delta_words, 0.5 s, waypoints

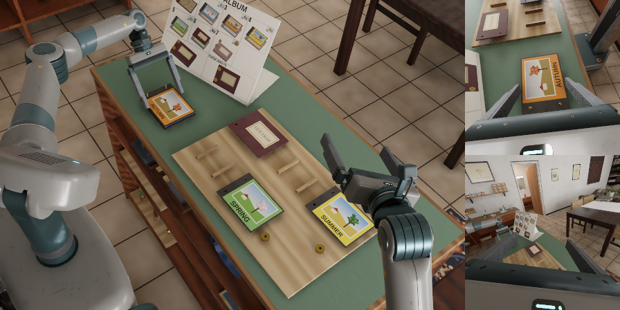R 277 751 618, -9 29 95, 96 28 0, 128. L -199 1127 1132, 35 79 -50, -81 0 -58, 119. Camera 1159, 2 78 62, 100 -3 0

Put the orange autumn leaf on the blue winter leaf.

R right 0 L down 8 open 9
